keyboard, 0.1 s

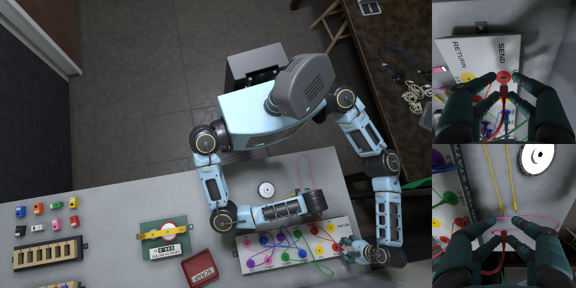R 362 1076 34, 17 99 3, -17 0 99, 23, tips 19 -20 131, 19 20 131, -19 11 131, -19 -12 131. L 527 1117 -153, -19 98 -2, 12 0 -99, 24, tips 19 20 131, 19 -20 131, -19 -13 130, -19 13 130. Base. Camera 1209, 0 97 25, 100 0 0

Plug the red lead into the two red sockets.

L> f3 j1
